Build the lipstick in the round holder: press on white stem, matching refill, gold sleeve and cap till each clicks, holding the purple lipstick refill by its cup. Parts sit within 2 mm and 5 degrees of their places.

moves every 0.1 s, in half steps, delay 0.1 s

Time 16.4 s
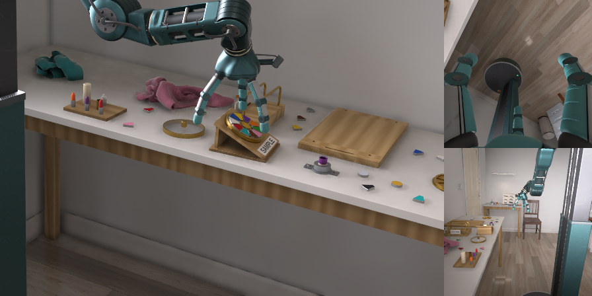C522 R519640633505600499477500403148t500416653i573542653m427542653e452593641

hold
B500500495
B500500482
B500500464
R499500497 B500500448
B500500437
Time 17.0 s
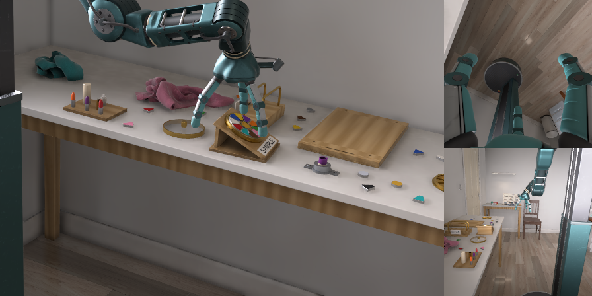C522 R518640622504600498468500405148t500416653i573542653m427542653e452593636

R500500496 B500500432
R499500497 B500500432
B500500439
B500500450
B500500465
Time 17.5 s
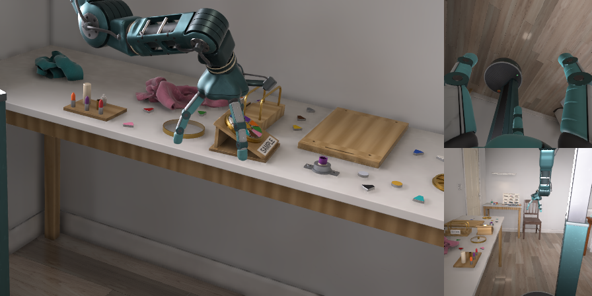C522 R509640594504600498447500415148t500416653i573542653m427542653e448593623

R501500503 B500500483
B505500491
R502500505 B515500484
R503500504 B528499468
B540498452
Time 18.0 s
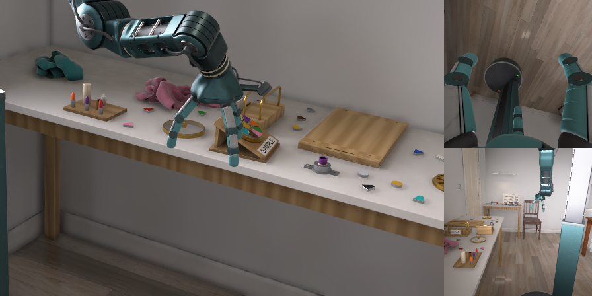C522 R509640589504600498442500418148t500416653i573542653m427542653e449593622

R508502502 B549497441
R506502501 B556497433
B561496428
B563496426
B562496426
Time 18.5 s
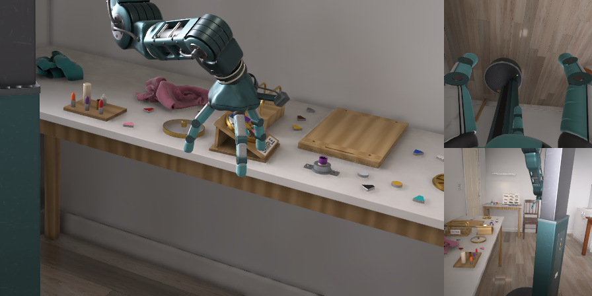C522 R517640578503600496423500436148t500416653i573542653m427542653e469593625

B558496432
B551497438
B542498451
B531498463
R494498499 B519499478
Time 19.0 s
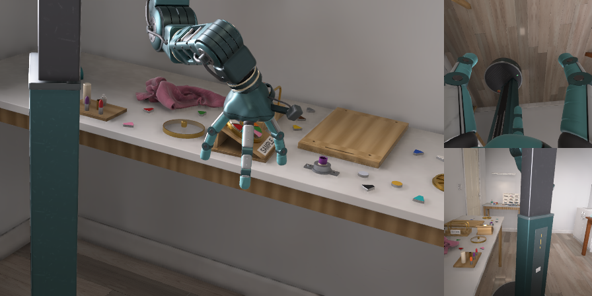C522 R523640568502600496412500453148t500416653i573542653m427542653e484593624

B507499492
R496498503
hold
hold
hold
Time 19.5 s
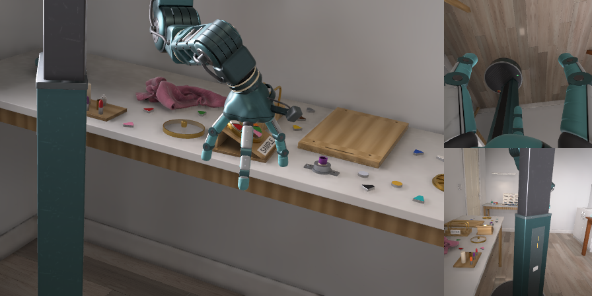C522 R522640568502600496411500455148t500416653i573542653m427542653e485593624

hold
R516500512500496500500t500504500i497498500m503498500 B500500500
R531500522498490499500t500509500i492495500m508495500
R545500534498484499500t500512500i490494500m510494500
R556500543497480498500t500510500i491495500m509495500
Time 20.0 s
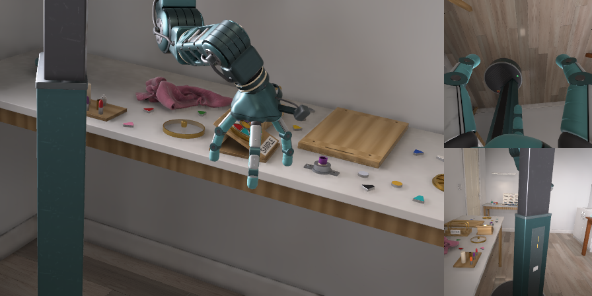C522 R528640571503600495414500449134t500424653i565538653m435538653e487594626

R572500556497476498500t500507500i491495500m509495500
R581502568497472496500t500505500i491495500m509495500
R582502578497470496500t500505500i491495500m509495500
R578502582497470496500t500506500i491495500m509495500
R571500586497470496500t500507500i491495500m509495500
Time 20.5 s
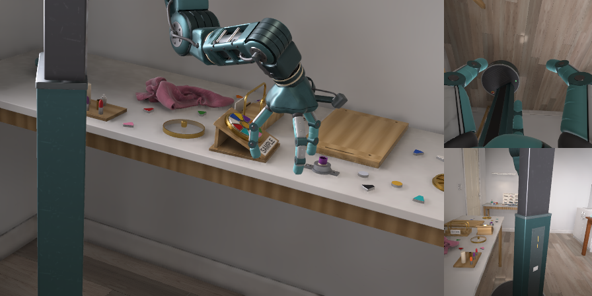C522 R548640589507600493429500429108t500435653i552530653m448530653e495596634

R566500590497468496500t500508500i490494500m510494500
R563502593497468496500t500508500i490494500m510494500
R559504595498470495500t500508500i490494500m510494500
R553502598498470495500t500508500i490494500m510494500
R549502601498470495500t500508500i489494500m511494500
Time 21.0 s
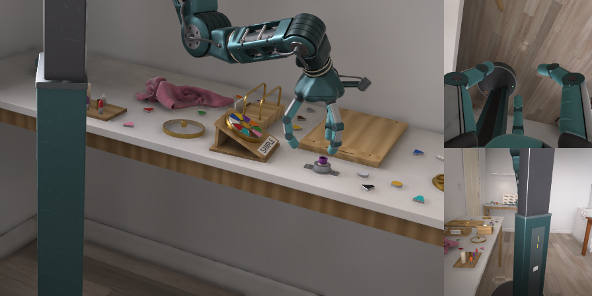C522 R565641614512599493452500412078t500447653i538522653m462522653e501599645

R543502604499468497500t500510500i489494500m511494500
R537502606500468496500t500512500i489494500m511494500
R530502606500468496500t500512500i489493500m511493500
R524504608498470495500t500513500i490494500m510494500
R519502609498468495500t500513499i494497499m506497499
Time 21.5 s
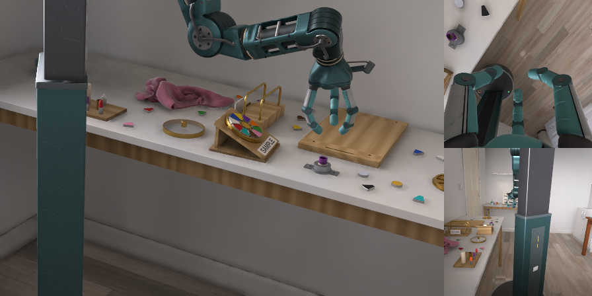C522 R574641642517598495479499402043t500464653i523513653m477513653e504601656

R514502611500468496500t500513499i496498499m504498499
R506502611500468496500t500504499i494497498m506497498
R502504611501468494500t500514494i478488489m522488489
R495504612501468494500t500503500i499500500m500500501
R488504610502468497500m495503502
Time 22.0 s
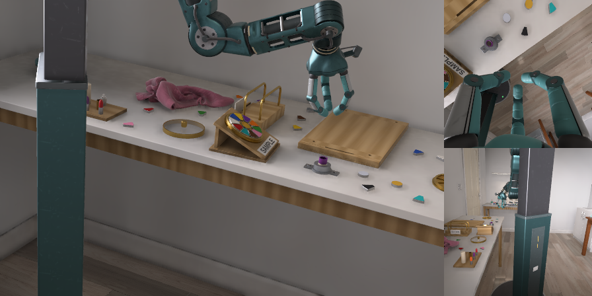C522 R576642668522598500505499400011t500479650i509505648m491505648e503603664

R482504609502468497500t500498503m489506505
R476504608501468494500
R470504607501468494500
R464504606502466497500
R457504602502466497500
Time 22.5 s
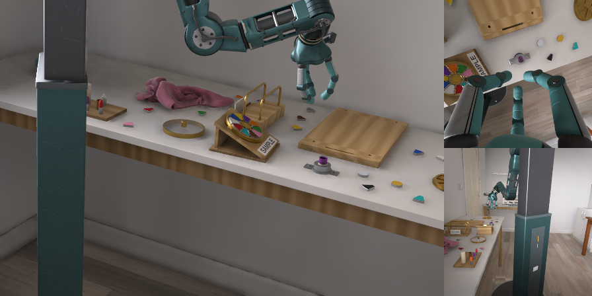C522 R570643700525596508537498407025t500478652i518510652m482510652e498606675

R451504599503466495500
R446504596503466495500
R440504595503466495500
R434504589504466497500
R431504585504466497500
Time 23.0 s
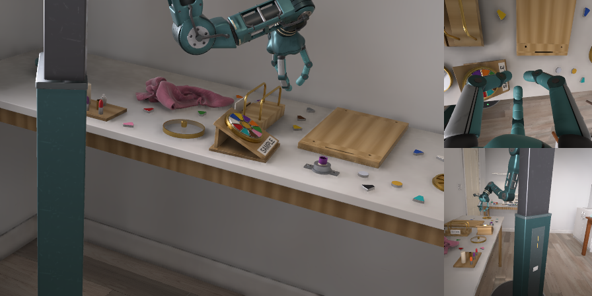C522 R555644726526595517563497422025t500478652i518510652m482510652e491607682

R425504581504466497500
R420506577505466496500
R416506572505466496500
R412506567504464497500
R407504560504464497500
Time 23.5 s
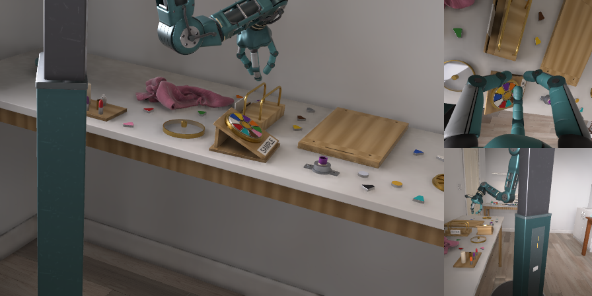C522 R533646746522594527584496446025t500478652i518510652m482510652e484609684

R403504554505464496500
R402506548506464497500
R399506542505464498500
R395506535505464498500
R394506530505464498500
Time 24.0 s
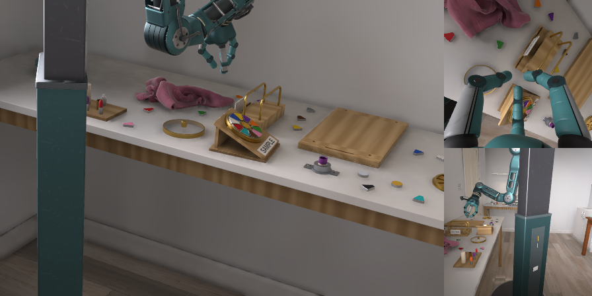C522 R510647758516592536596495472025t500478652i518510652m482510652e477610684

R393506523505464498500
R391508515504464500500
R390508507504462500500
R390508500507462499500
R391508494507462499500
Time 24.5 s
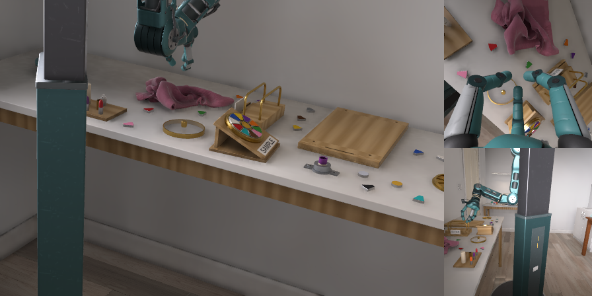C522 R478649763503590544599493508026t500478652i518510652m482511652e470611679

R391508485506462501500
R394508477506462501500
R395510471506462501500
R405510470504464500500
R419510468503468502500
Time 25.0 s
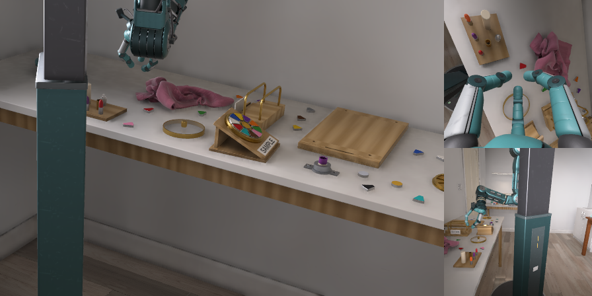C522 R450651757488587547591491540026t500478652i518510652m482511652e468611672

R443508475503476502500
R464506482502486501500
hold
R497500498499498502500
hold
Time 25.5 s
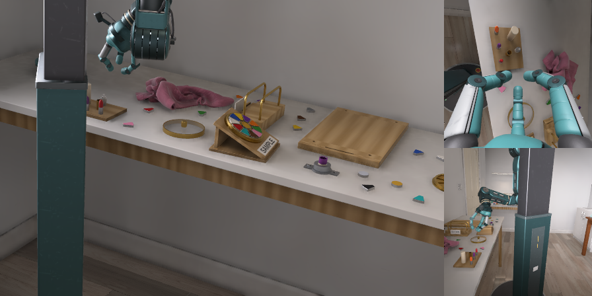C522 R441653753482587547586491551026t500478652i518510652m482511652e468611670

hold
R500502500
R500510500e500510500
R500524500e500526500
R500536500e500538500
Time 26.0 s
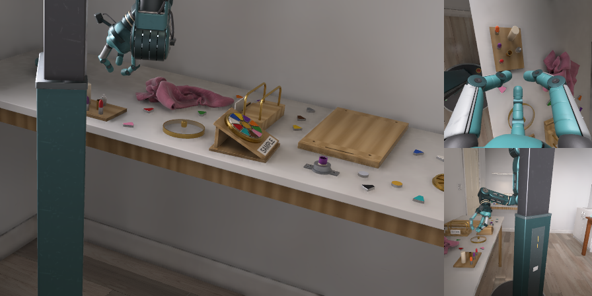C522 R441654753482587546586491551026t500478652i518510652m482511652e468611670

R500534500e500538500
R500522500e500524500
hold
hold
hold
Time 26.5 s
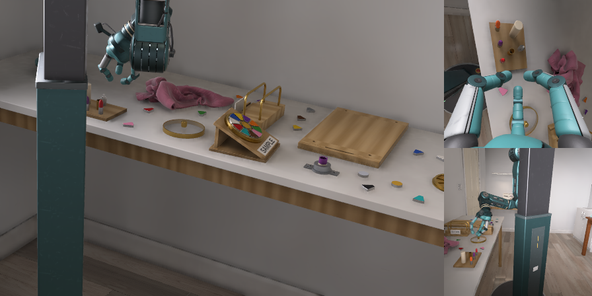C522 R441660753482587546586491551026t500478652i518510652m482511652e468618670

hold
R495504509497500498500
R489506519491500495500
R481510538483500493500
R472514553475500491500
R467518564468498487500
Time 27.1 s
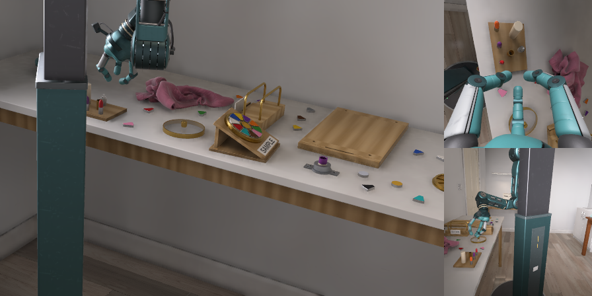C522 R439661757484590541586492551026t500478652i518510652m482511652e468618677

R464522565464498487500
R466524561464500487500
R471526552467500486500
R478526538470500488500
R486530524475500491500
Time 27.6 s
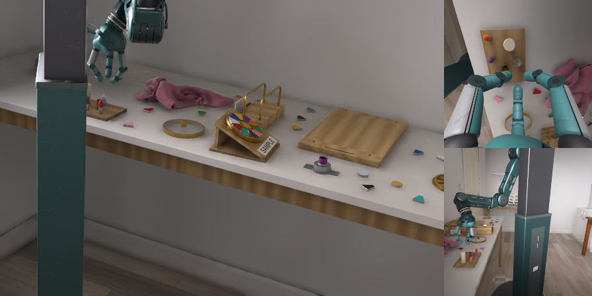C522 R430668772496599512585497553026t500478652i518510652m482511652e461610710

R494538510487500495500
R499544502
R502544497
R501538498
R500530500
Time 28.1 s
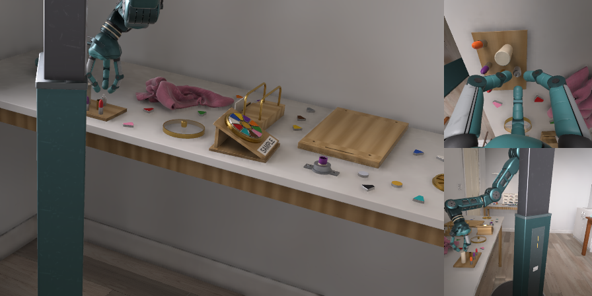C522 R429678775500600500584500554026t500478652i518510652m482511652e457603722

R500524500
R500518500
R500510500
hold
hold
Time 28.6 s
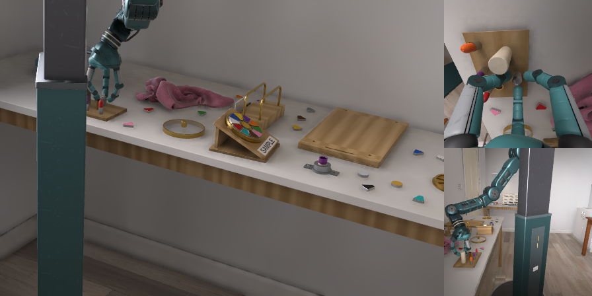C522 R429683775500600500584500554026t500478652i518510652m482511652e457601724

R500500500
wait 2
Rt500502500i499499500m502499500
Rt500504500i497498500m504498500
Rt500504500
Rt500504500i496498500m504498500
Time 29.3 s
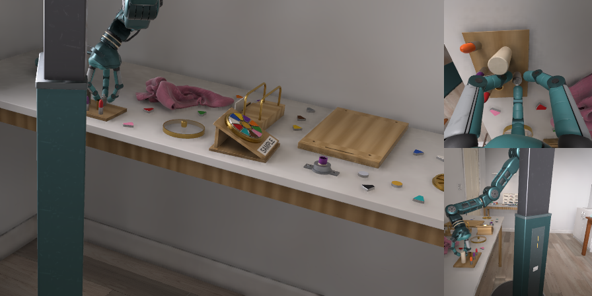C522 R429684775500600500584500554021t500481652i516509652m484509652e457601724

Rt500504500i496498500m504498500
Rt500504500m504498500
Rt500501500i499500500m502499499
Rt500504498i494497497m507496496
Rt500508496i489494494m511493493
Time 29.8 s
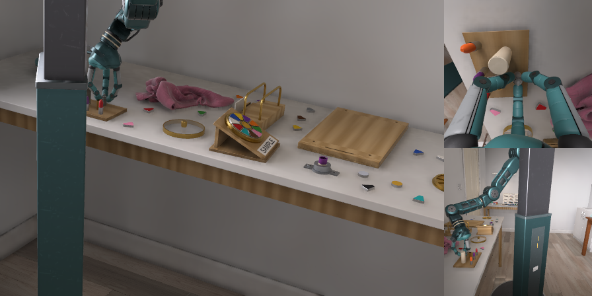C522 R429683775500600501584500554016t500484653i514508653m486508653e457601724

Rt500507496i491495495m509495495
R500498500
R500488500
R501476498
R507460495502502501500i491495495m509495495
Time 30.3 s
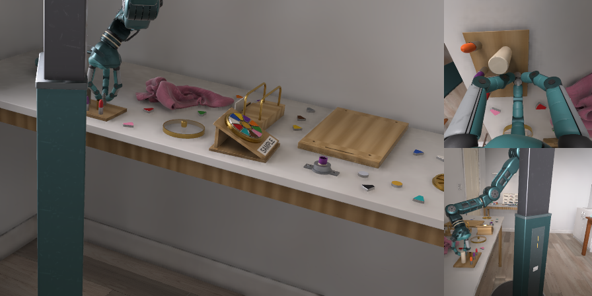C522 R429683775500600501584500554014t500485652i513508652m487507652e457601724

R520448488503506502500
R540444479510514503500t500508497i490494495m510494495
R558446466515522506500t500509495i488493493m512493493
R572454458518528508500t500510495
R578462454521530507500
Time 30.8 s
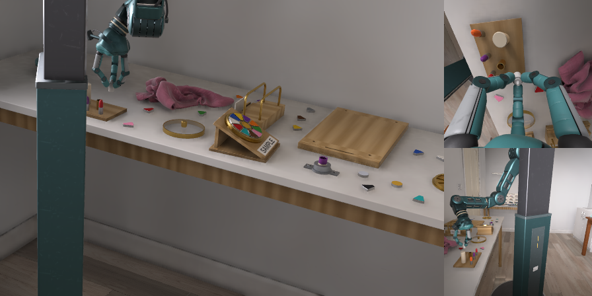C522 R438669770497600509590499543013t500485652i513507652m487507652e465613704

R581470454522530506500t500509496
R581476454522530506500
R583480455520532505500
R584484453519532504500
R585486451520532502500
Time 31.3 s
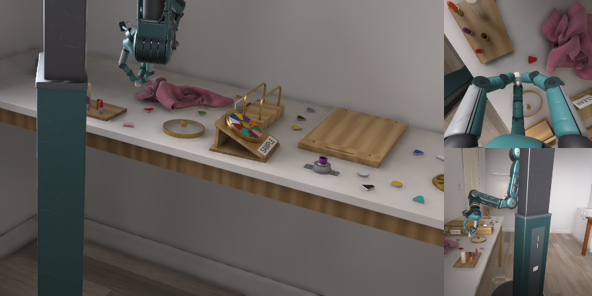C522 R457662760496596528598498519013t500485652i513507652m488507652e469618683

R586486452518532501500
R586488452517534498500
R589490451514534496500
R590492450510536494500
R592492451508536493500
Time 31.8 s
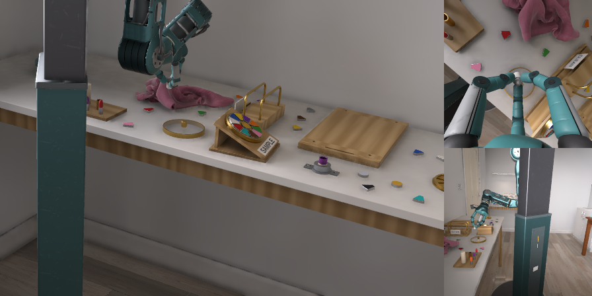C522 R482658746507590543599498486013t500485652i513507652m488507652e461617663

R592494451507538492500
R595496450504538493500
R596498451499538493500
R596498451496538495500
R596500451494538499500
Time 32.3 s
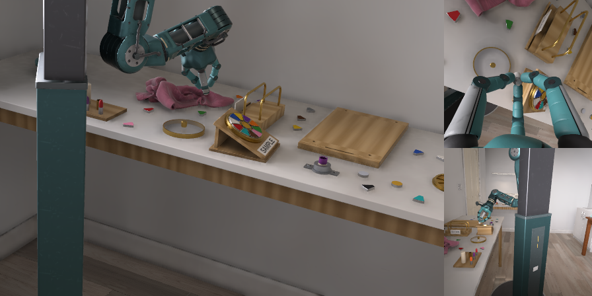C522 R507656732526587541589495454013t500485652i513507652m488507652e454617665

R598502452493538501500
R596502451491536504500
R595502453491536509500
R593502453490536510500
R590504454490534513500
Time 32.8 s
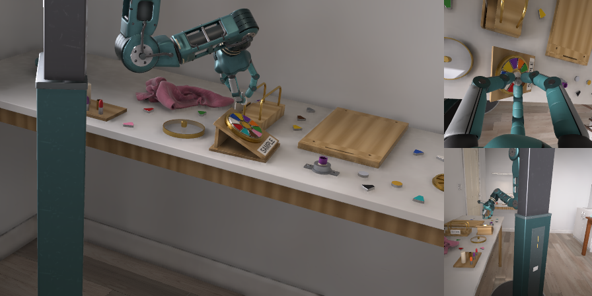C522 R532656719533591525569494428013t500485652i513507652m488507652e466618673

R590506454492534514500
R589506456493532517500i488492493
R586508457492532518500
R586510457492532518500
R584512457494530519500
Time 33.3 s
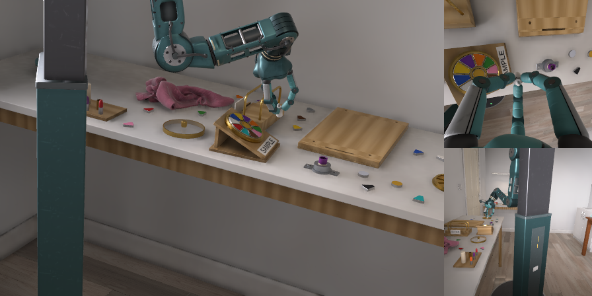C522 R553658708525596511548497412011t500486651i512507651m488507651e484617676

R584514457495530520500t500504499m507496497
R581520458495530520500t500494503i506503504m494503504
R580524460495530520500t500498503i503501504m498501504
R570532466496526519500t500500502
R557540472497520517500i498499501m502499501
